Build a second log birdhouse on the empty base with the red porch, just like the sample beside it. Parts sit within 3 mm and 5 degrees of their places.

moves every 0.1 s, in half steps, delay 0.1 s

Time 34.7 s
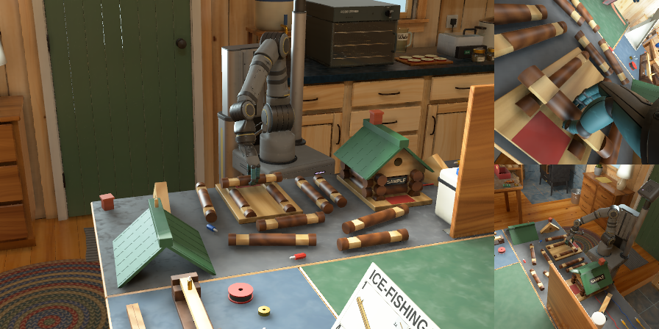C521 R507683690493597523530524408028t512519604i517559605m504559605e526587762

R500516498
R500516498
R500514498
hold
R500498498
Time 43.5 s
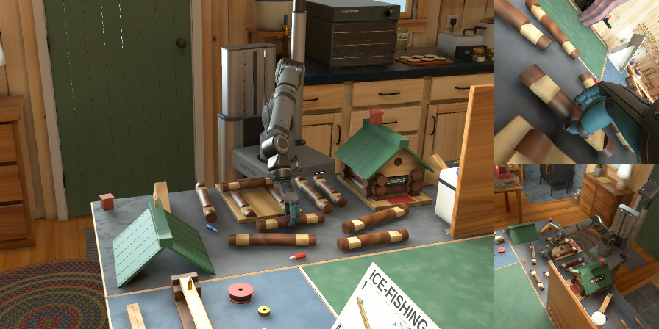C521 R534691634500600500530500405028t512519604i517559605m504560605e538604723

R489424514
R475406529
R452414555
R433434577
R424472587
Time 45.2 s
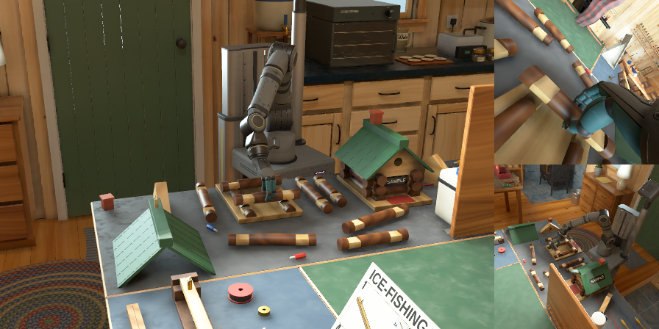C521 R518680652500600500530500405028t512519604i517559605m504560605e532593739

R500514500501498496500
R500514500
R500516500
R500516500
R500516500
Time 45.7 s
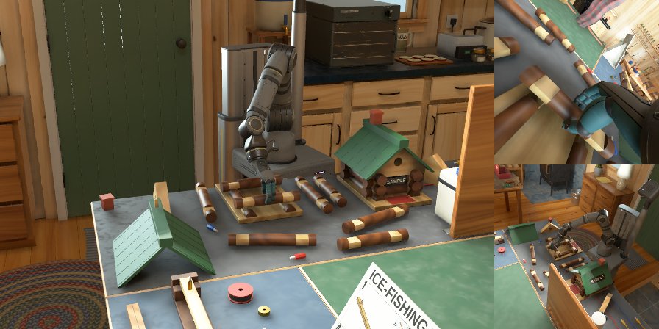C521 R518683653502600500531500405028t512519604i517559605m504560605e532594737

R500516500
R500516500
R500514500
R500510500
hold
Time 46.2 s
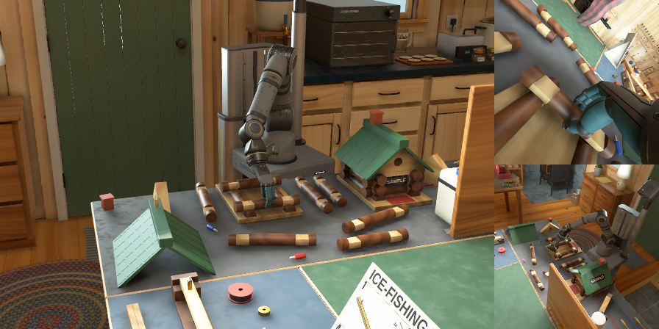C521 R518686653502600500531500405028t512519604i517559605m504560605e531595736

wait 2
Rt501516496i500489498m500495499
Rt500504500i500497500m500499500
Rt500499500i500501500m500501500
Rt500499500i500501500m500501500
Rt500499500i500502500m500502500
Rt500498500i500502500m500503500
Rt500495500i500505500m500505500
Ri500504500m500503500
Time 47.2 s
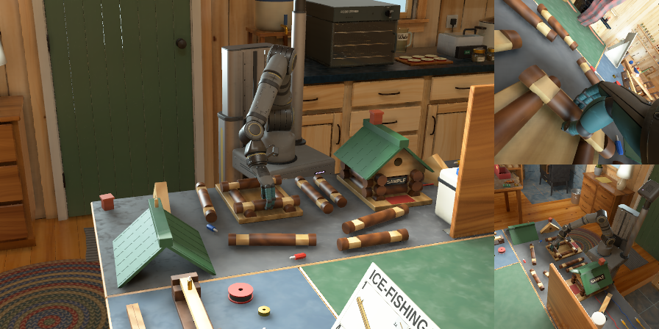C521 R518687653502600500531500405033t512516605i517562606m504562605e531595735

Rt500497500
R500496500i501501500m500501500
R500476500t500496500i501504500m500504500
R500452502
R493426521
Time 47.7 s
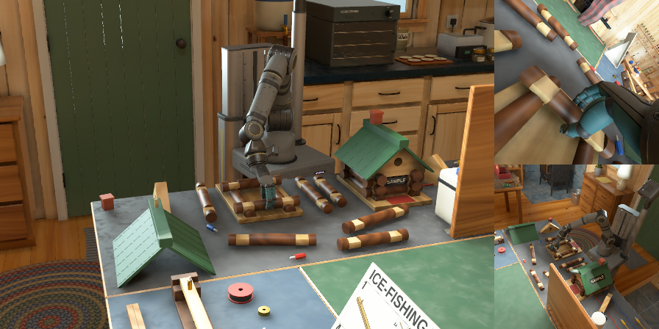C521 R518686653502600500531500405042t512512605i518566606m504566605e531595736

R485414548
R474420584
R466438611501498502500t501500500
R459460632
R455482639501498502500
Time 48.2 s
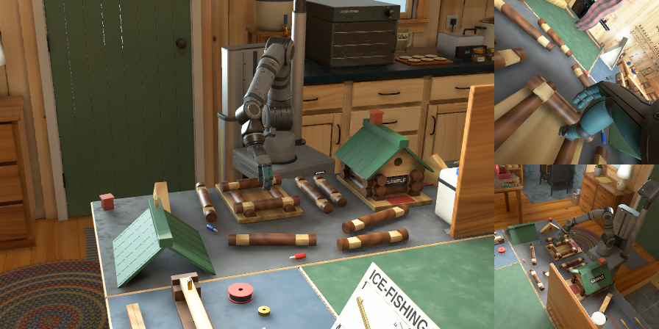C521 R515672662501600500531499405048t512509605i518569606m503569605e530589750

R458502636
R463518625
R472532596502498500500
R481538565
R490532535
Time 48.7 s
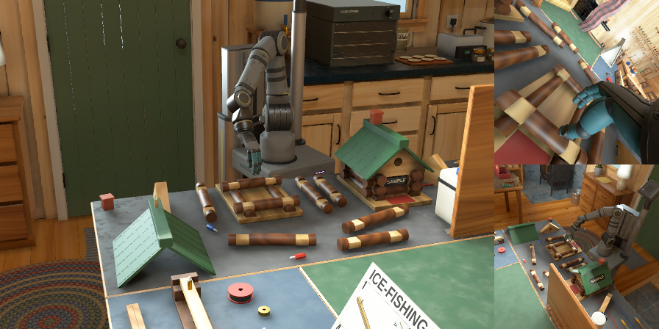C521 R508672687500600499532499405048t513509605i518569606m503569605e525587773

hold
hold
hold
hold
hold
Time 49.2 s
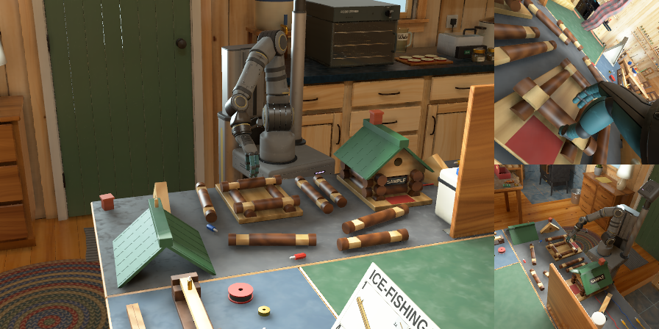C521 R506676691500600500532500405048t513509605i518569606m503569605e525588774

R500514500500500502500
R500528500
R500544500
R500552498
R500548498
R500540498
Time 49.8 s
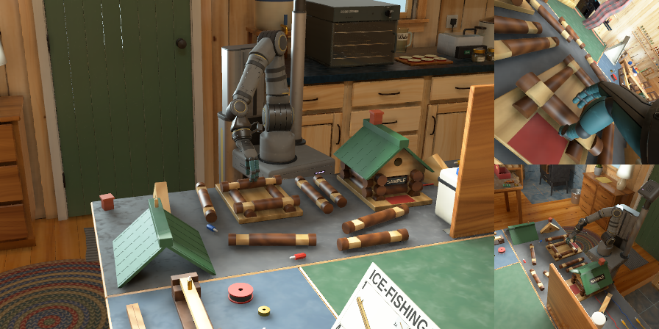C521 R506681691500600500532500405048t513509605i518569606m503569605e525587770

hold
hold
hold
R500502500
hold
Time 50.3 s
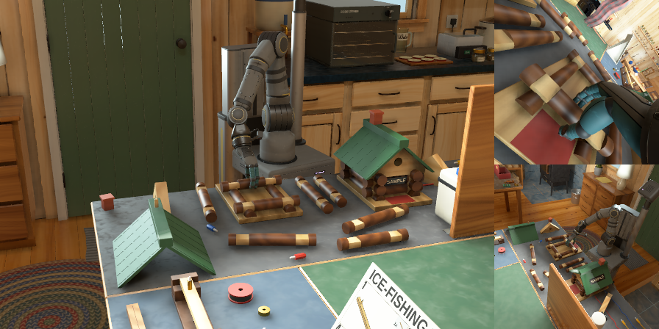C521 R506686691500600500532500405048t513509605i518569606m503569605e525587765

hold
hold
R501498496500498500500t500502500i500498500m500497500
Rt500504500i500496500m500495500
Rt500504500i500495500
Rt500505500i500495500m500495500
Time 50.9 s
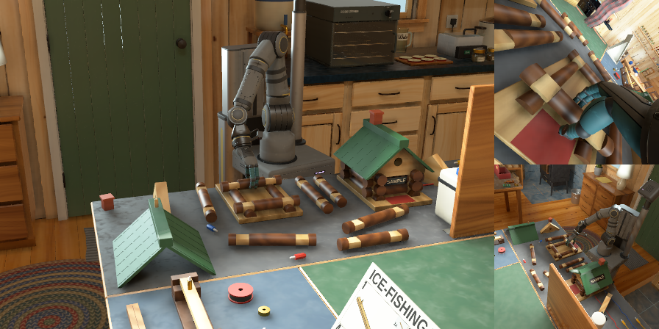C521 R506686691500600500533500406045t513510605i518568606m504567605e525587765

Rt500505500i500494500m500495500
R500500498i500494500m500495500
Rt500504500i500494500m500495500
Rt500505500i500494500m500495500
Rt500501500i500498500m499500500
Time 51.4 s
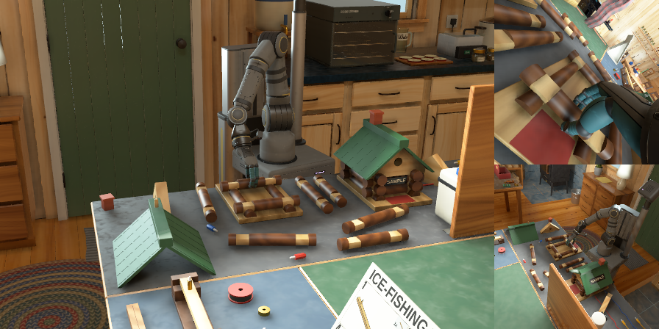C521 R506686691500600500533500406032t513516605i518560606m504560605e525587765

Rt500510498i499493498m500498499
Rt501520495i499487496m500495498
Rt502526492i499483494m501492497
R500500498502500500500
R501500496514500503500t502525492i500482494m500491497
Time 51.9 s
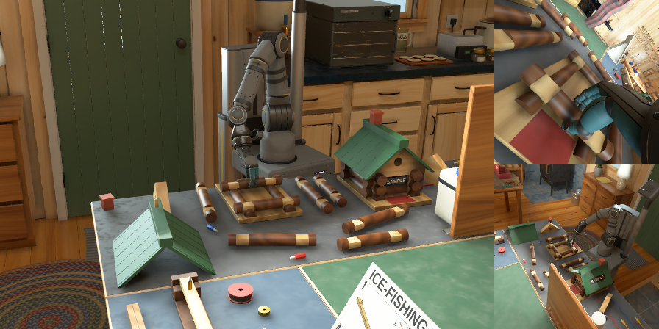C521 R506686691500600500533500406028t513518605i517558605m503559605e525587765

R502500492529500509500
R502502490540500513500
R502502490542500514500
R502504492532500512500
R499506494
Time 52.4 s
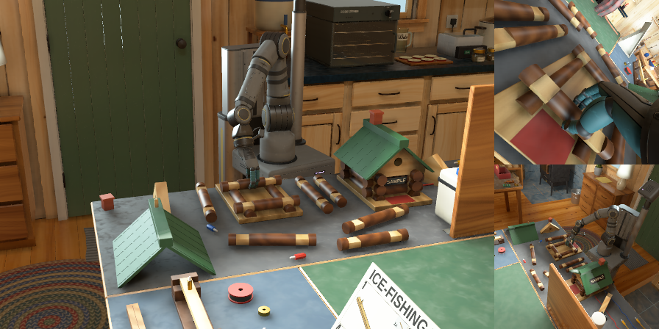C521 R507686691495599516533517407028t513518605i518558605m503558605e527587760

hold
R500504498
R500502498502500500500
hold
hold
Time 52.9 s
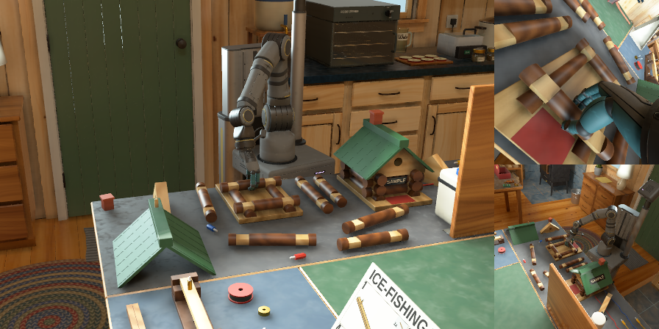C521 R506687690492597524532526409028t513518605i518558605m503558605e528588757

hold
Rt501520495i499487497m501494499
R500500500498500500500t500507499i500496499m500498500
Rt500499500i500501500m500501500
Rt500499500i500501500
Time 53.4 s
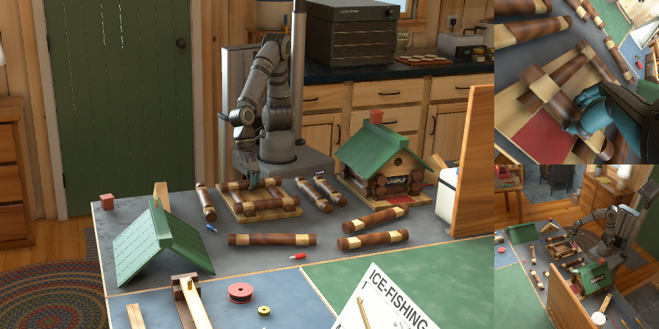C521 R506687690492597525532526409029t513517605i518558606m503559605e528588757

Rt500498500i500502500m500502500
Rt500498500i500502500m500502500
R500498498t500495500i500506500m500506500
Rt500497500m500505500
Rt500499500
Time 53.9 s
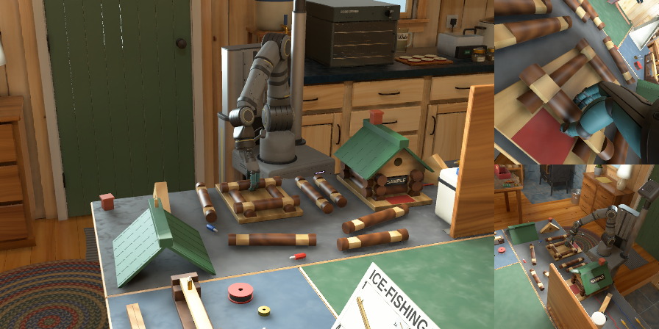C521 R506687690492597524532525409038t513513605i518563606m503563605e528588757

R500496498t500500499i499502500m500502500
R500476498t500497500i499504500m500504500
R502452499502502500500
R506436499500514500500
R513432499498528500500
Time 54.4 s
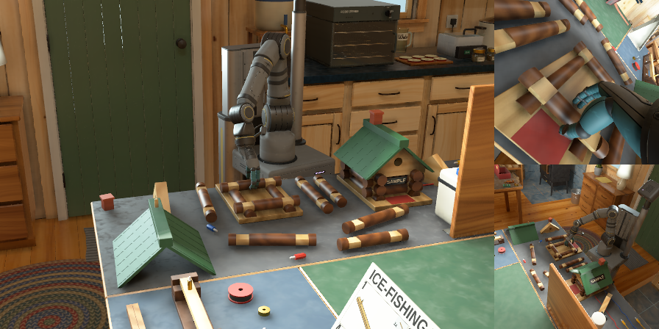C521 R506684690492597524532525409045t513510605i518568606m503568605e527587759

R524438495494540499500
R536448494492548498500
R547460492490552500500
R555468492490556500500
R561474492490556500500
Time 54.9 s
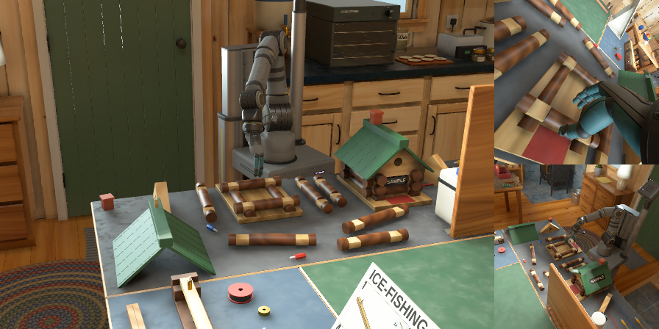C521 R511673690498597522510522403047t513509605i517569606m503569605e526587772

R566480491490556500500
R568484491492556500500
R570488490491556502500
R572492490491556502500
R572496490491556504500
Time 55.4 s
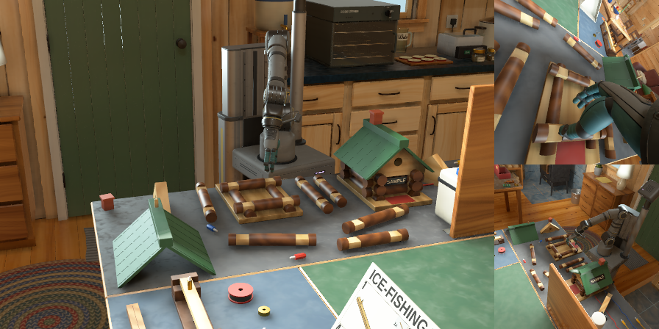C521 R525669688504599515471516406047t513509605i517569606m503569605e530588778

R574500491491556504500
R575502489491556504500
R573506488491556504500
R573508488491556504500
R570514490493556504500
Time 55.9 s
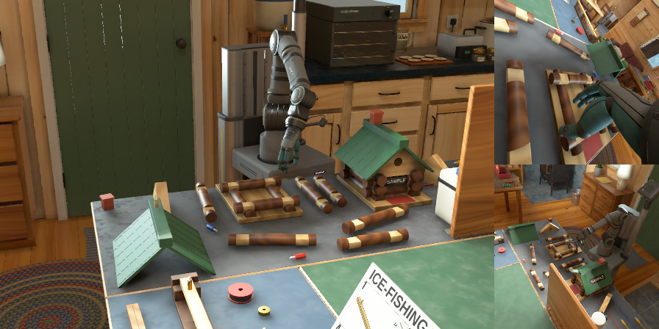C521 R538669686505600508439510421047t513509605i517569606m503569605e535588775

R568516489492556506500
R564522490492556506500
R560526491494554507500
R553532494494552507500
R543536493496548507500
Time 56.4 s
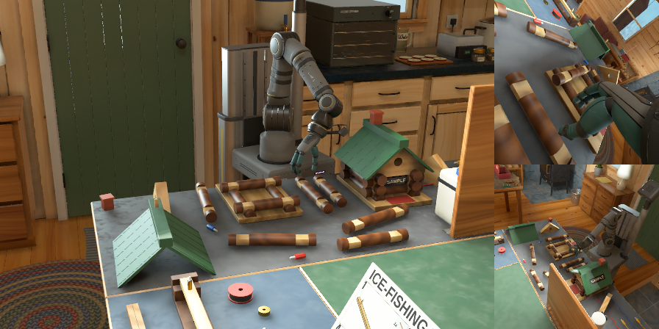C521 R551673684503600502415504448047t513509605i517569606m503569605e536587761

R530534497497540505500
R517530496497532505500
R509522498
hold
R500506498500504500500
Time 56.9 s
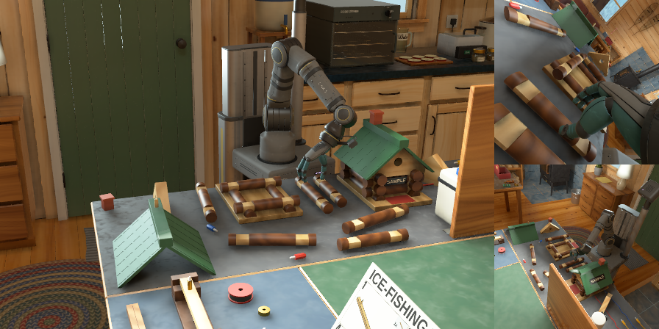C521 R556679684499600500405499468047t513509605i517569606m503569605e536591745

hold
R498500500
hold
R500502500
R500516498500502498500
R501532496
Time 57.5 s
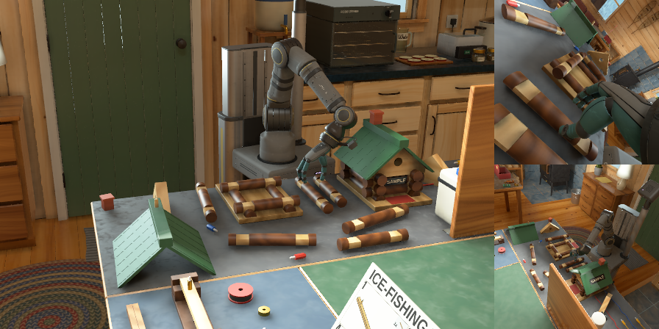C521 R556679684499600500405499469047t513509605i517569606m503569605e536591744

R501550496
R501560496
R500558498
R498546500
R498530500
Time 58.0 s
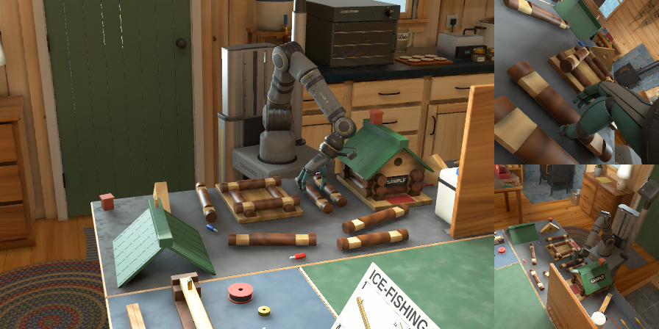C521 R556689683500600500405500470047t513509605i517569606m503569605e537593739

hold
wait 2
R500500500
hold
R500500500500502500500t500503500i500498500m500497500
R500500498t500506500i500496500m500495500
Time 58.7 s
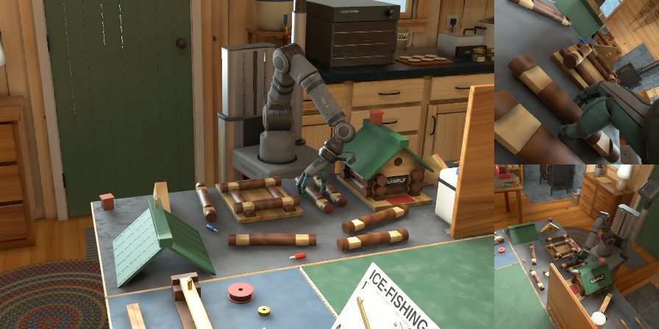C521 R556691683500600500405500470047t513509605i517569606m503569605e537594737

Ri500495500
Rt500505500i500495500m500495500
Rt500504500i500494500m500495500
Rt500504500i500494500m500495500
Rt500505500i500494500m500495500
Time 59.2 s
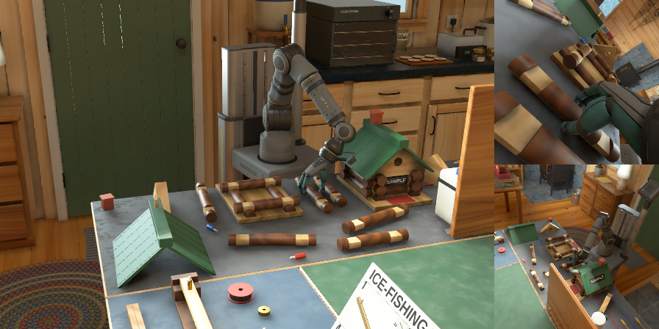C521 R556691683500600500404500471033t513516605i517562606m503562605e537595736

Rt500502500i500494500m500499500
Rt500509498i500494498m500498499
Rt501518495i500489496m500495498
Rt502526492i500485495m500492497
Rt502524492
Rt502524492i499483495m501491497
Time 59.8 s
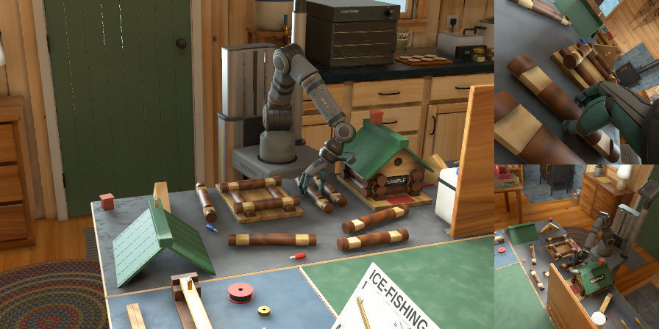C521 R556691683500600500404500471028t513519604i518559605m503560605e537595736

hold
hold
R500480500
R498458500
R486430497
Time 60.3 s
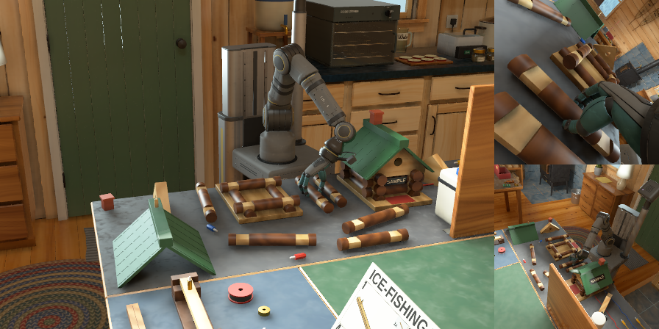C521 R556691683500600500404500471028t513519604i517559605m504560605e537595736

R473412494
R445406487
R422414482
R399434476
R385458473
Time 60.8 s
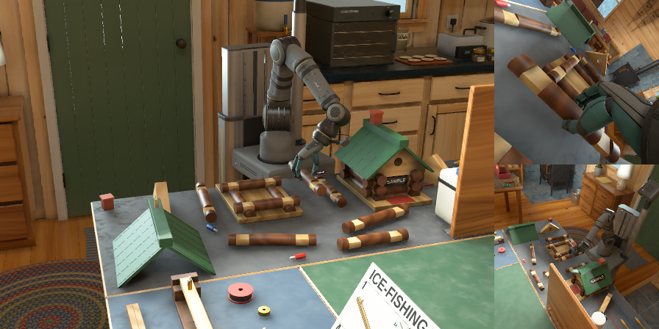C521 R548675681500600500404500471028t513519604i517559605m504560605e535590747

R387486474
R396508478
R424524482
R449532488
R475526494
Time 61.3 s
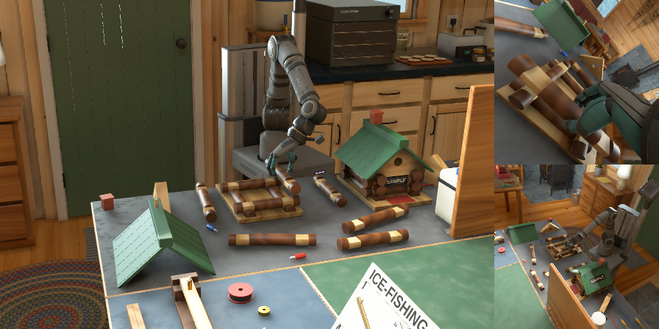C521 R529674677500600500404501471028t513519604i517559605m504560605e533588753

R488516497
hold
hold
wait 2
R500502500
R500506500
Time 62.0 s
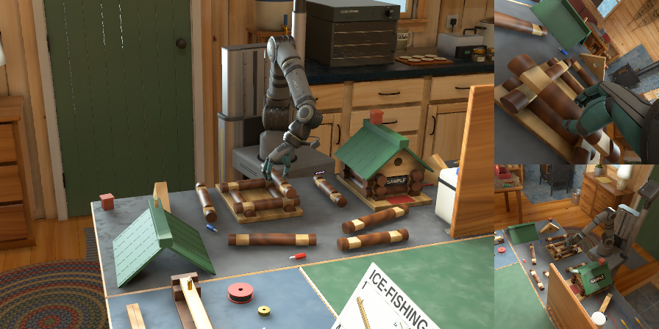C521 R527677677500600500404500471028t513519604i517559605m504560605e532589751

R500512500
R500514500
R500516500
R500516500
R500516498
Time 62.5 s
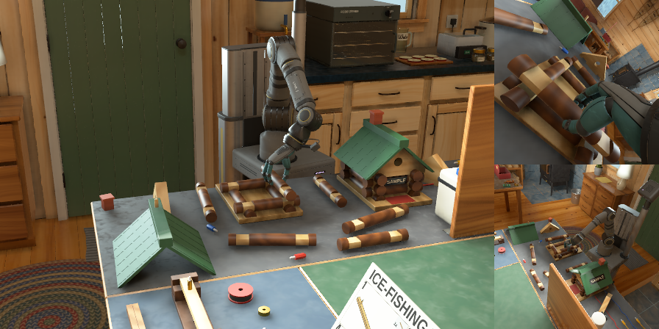C521 R527679677500600500404500471028t513519604i517559605m504560605e532589750

R500516498
R500516498
R500516500
R500512500
R500508500
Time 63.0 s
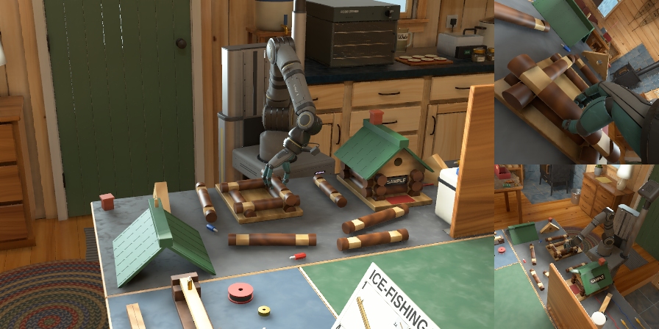C521 R527682677500600500404500471028t513519604i517559605m504560605e532590748

hold
Rt503524492m500491497
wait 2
Rt502513497i500490498m500495499
Rt500501500i500499500m500499500
Rt500499500i500501500m500501500
Rt500499500i500502500m500502500
Rt500499500i500502500m500502500
Rt500498500i500502500m500503500
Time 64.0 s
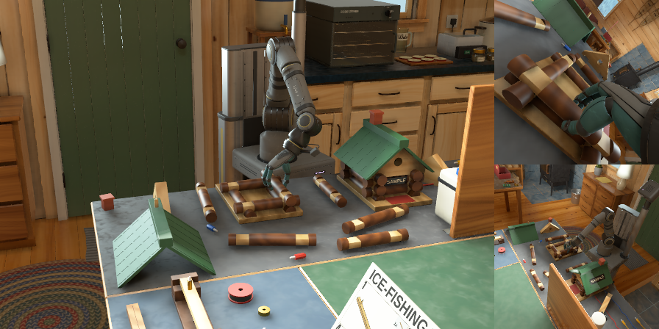C521 R527683677500600500404500471032t513517604i518562605m503562605e532590747

Rt500495500i500504500m500504500
Rt500496500m500503500
R500496498t500498500i500502500
R500478498t500496500i500505500m500504500
R496456499m500504500
R480430497500502500500
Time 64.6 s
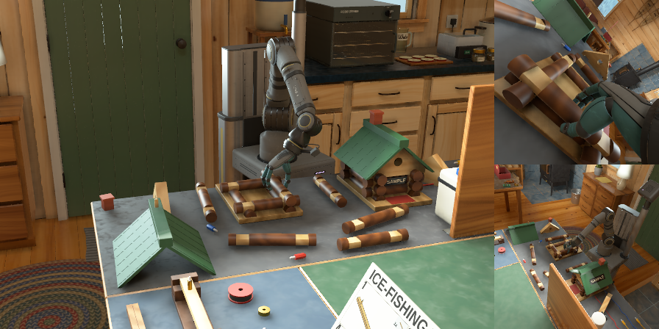C521 R527682677500600500404500471041t513513604i518566605m503566605e532590748

R458416494
R425422487500504500500
R395440482500506500500
R374462479
R361480478500506500500
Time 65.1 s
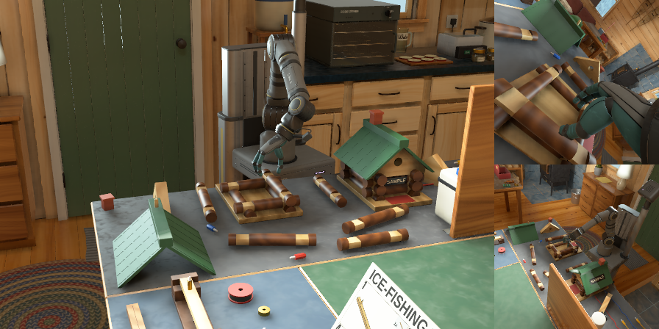C521 R518669676501600500404500473047t513510604i518569605m503569605e532588755

R357496477
R356506477500504502500
R356518477500504502500e458512461
R359528480500506502500e451518456
R373542481
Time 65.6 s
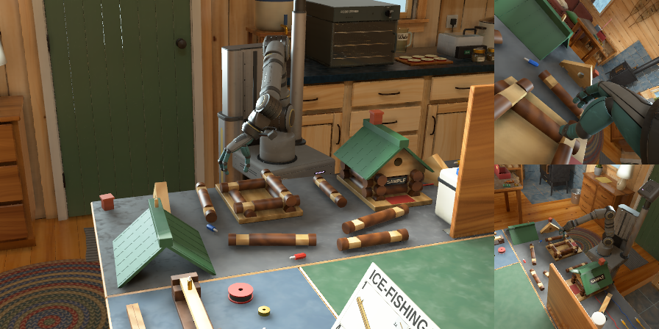C521 R492668671501600500403501476047t513510604i518569605m503569605e527589751

R391550485498506501500
R421552488
R449550490
R475536494
hold
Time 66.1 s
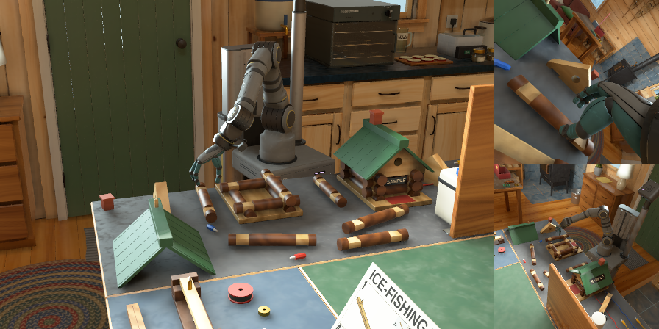C521 R472676668500600500402500479047t513510604i518569605m503569605e519593743

R498508500500500500500
R500502500
hold
hold
R500516498
R502534499
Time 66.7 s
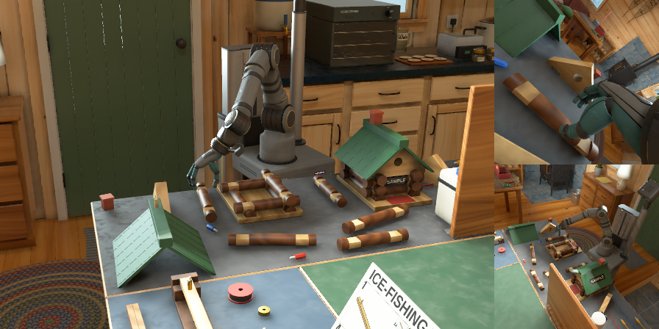C521 R471679668500600500402500479047t513510604i518569605m503569605e518594741

R502554499
R502562499
R502558499500502500500
R500548500
R500532500
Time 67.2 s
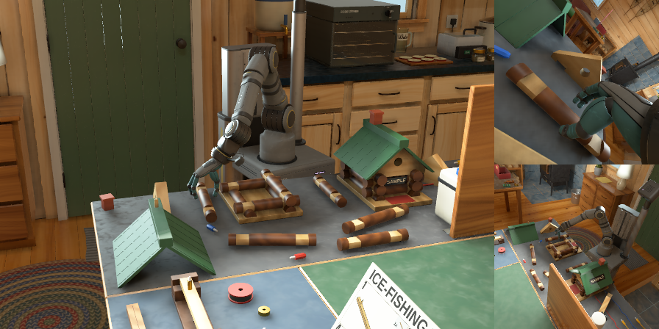C521 R471687668500600500402500479047t513510604i518569605m503569605e516596737

hold
hold
hold
hold
R502500499t500504500i500497500m500497500
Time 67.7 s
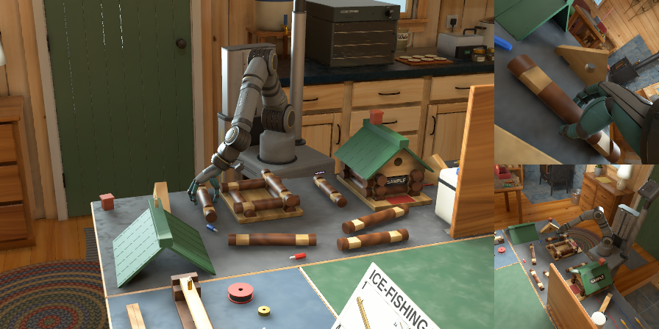C521 R471692668500600500402500480047t513510604i518569605m503569605e516597735

R502498499500498500500t500506500i500495500m500495500
Rm500495500
Rt500505500i500495500m500495500
R500500498t500504500i500495500m500495500
Rt500504500i500495500m500495500
Rt500504500i500494500m500495500
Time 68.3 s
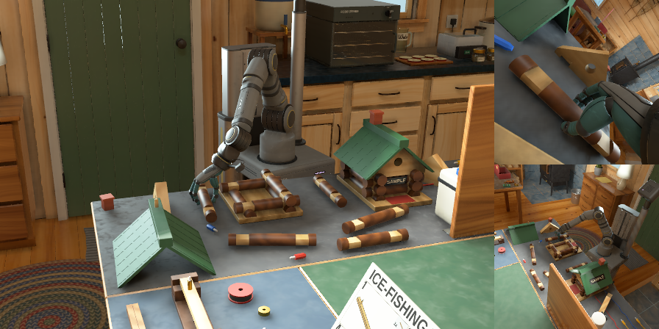C521 R471691668500600500402500479035t513516604i518564605m503563605e516597736

Rt500499500i500499500m500499500
Rt500509498i500494499m500498499
Rt501518495i500489497m500495498
Rt502525492i499485495m500492497
Rt502523493
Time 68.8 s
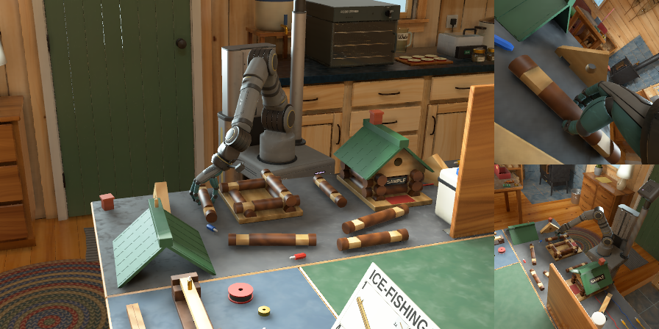C521 R471691668500600500402500479029t513518604i518560606m503560605e516597735

R500496500t502524493i499484495m500491497
R500478500
R502454500
R506424499
R515400499500498500500
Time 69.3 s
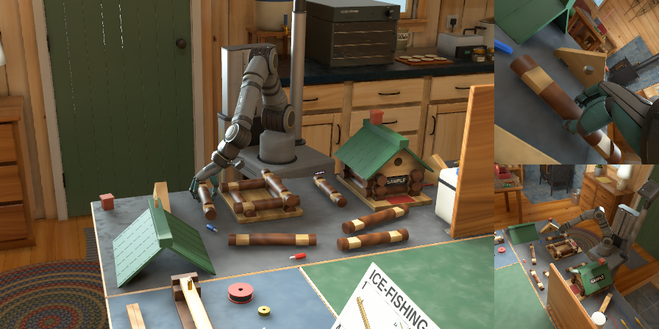C521 R471689668500600500402500479028t513519604i517559605m503560605e516596736

R535388498500496500500
R560392498502494500500
R591420498502490500500
R612458497502490500500
R613500498500490500500
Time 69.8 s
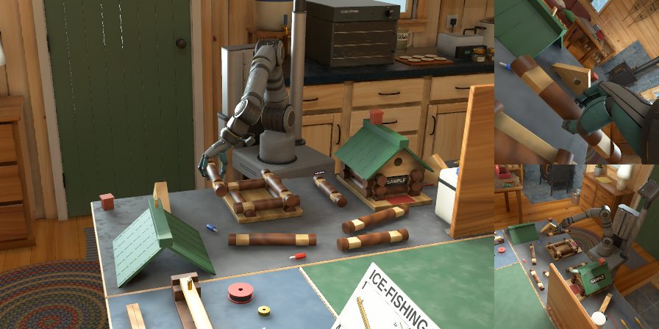C521 R481670668500600500403500476028t513519604i517559605m503560605e522591745

R601530497500490500500
R574544499
R549544499500494498500
R525532500
hold
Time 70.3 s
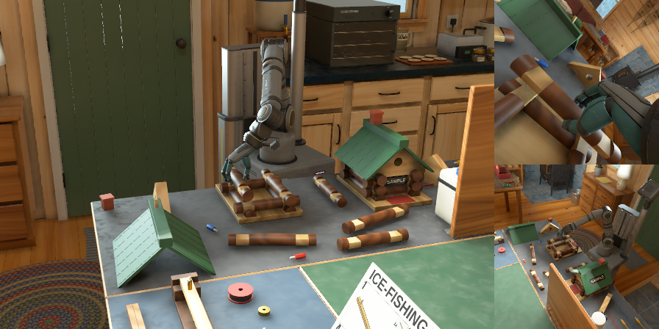C521 R496674667500600500404500471028t513519604i517559605m503560605e526590747

R504508499
hold
hold
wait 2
R500504500500498500500
R500508500500496500500
